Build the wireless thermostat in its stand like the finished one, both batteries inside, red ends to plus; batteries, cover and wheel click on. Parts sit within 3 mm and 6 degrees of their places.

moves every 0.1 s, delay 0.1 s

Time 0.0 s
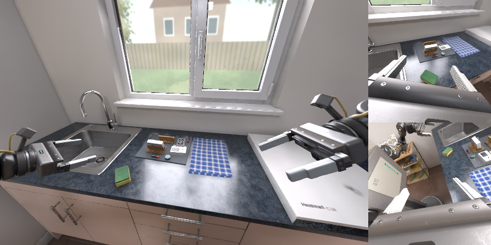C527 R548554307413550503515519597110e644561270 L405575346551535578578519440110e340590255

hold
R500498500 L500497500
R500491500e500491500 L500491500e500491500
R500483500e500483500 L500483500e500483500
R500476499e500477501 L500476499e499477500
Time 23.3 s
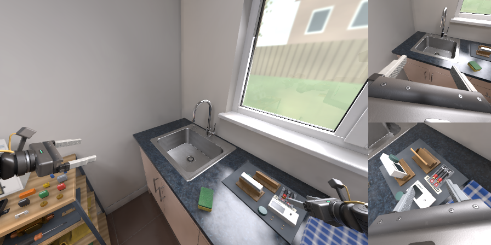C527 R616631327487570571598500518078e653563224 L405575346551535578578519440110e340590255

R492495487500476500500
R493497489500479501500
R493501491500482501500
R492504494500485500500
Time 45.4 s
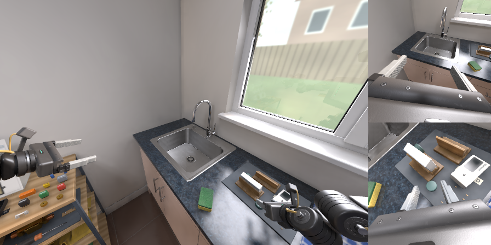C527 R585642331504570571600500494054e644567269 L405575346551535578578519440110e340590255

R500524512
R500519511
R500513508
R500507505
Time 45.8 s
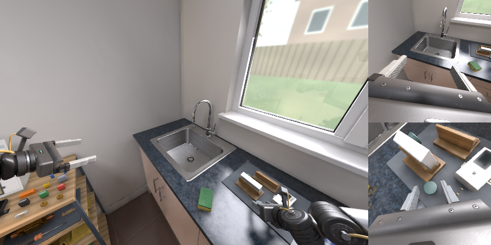C527 R585651336504570571600500494054e643575268 L405575346551535578578519440110e340590255

R500504503
hold
hold
R500500500
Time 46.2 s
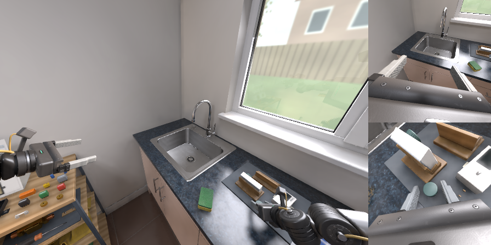C527 R585652337504570572600500494054e643576268 L405575346551535578578519440110e340590255

R500500500500500500460
R500500500500500500460
R500500500500500500460
R500500500500500500464
hold
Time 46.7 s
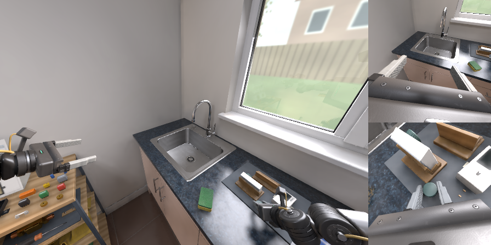C527 R585652337504570572600500494035e643576268 L405575346551535578578519440110e340590255

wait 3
R505489500
R512478500e506478494
R525475501e512476481
R536478501
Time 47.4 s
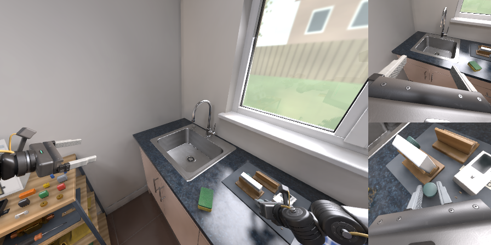C527 R588646337504569572600500495035e646569264 L405575346551535578578519440110e340590255

R539483501
R537485501
R530489501
R525493501
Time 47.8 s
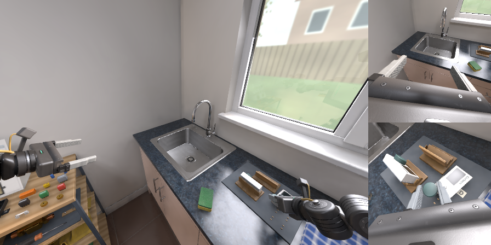C527 R604639337504570572600500494035e651565250 L405575346551535578578519440110e340590255

R517500501
R511506500
R505506500
hold
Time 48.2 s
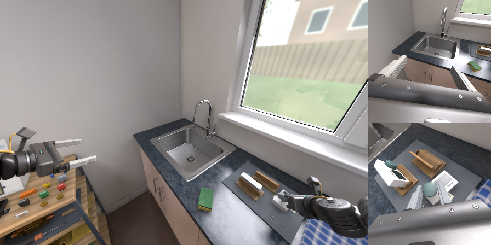C527 R611640337504570572600500494035e652565246 L405575346551535578578519440110e340590255

hold
hold
hold
hold
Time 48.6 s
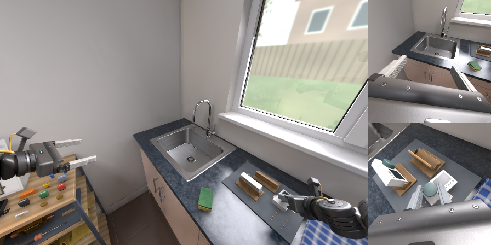C527 R611640337504570572600500494035e652565246 L405575346551535578578519440110e340590255

R499505500
R499509500
R499509500
R500508501
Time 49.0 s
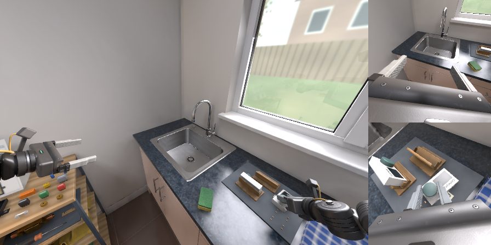C527 R611643337504570572600500494035e651566247 L405575346551535578578519440110e340590255

R500507500
R500507500
R500507500
R500508500
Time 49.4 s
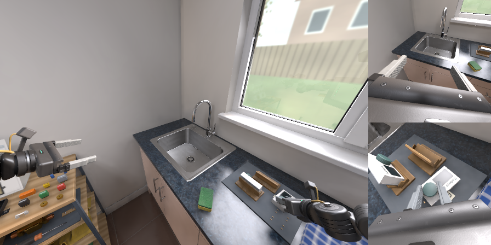C527 R611645337504569572600500494035e651567247 L405575346551535578578519440110e340590255

R500510499
R500512499
R500512500
hold
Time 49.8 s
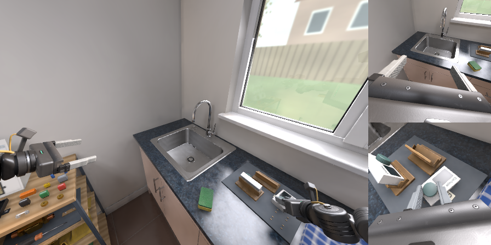C527 R611646338505568573600500494035e652568248 L405576346551535578578519441110e341590256

hold
hold
R500506499
R500501499497499500511
R500499500
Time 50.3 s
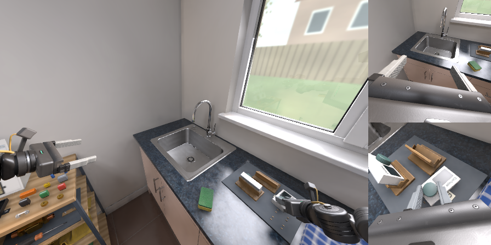C527 R611646337504569572600500494035e651568247 L405575346551535578578519440110e340590255

hold
hold
R500497498
R501488492501499500500
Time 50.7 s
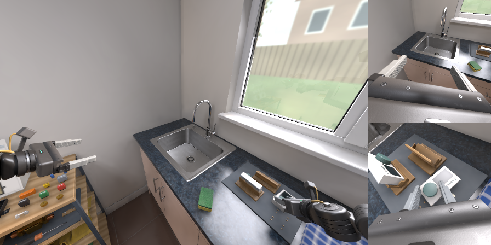C527 R611645337504570572600500495046e651567247 L405575346551535578578519440110e340590255

R503480485503496501500
R508482484508489503500
R513489488513483504540
R516494493516480504540
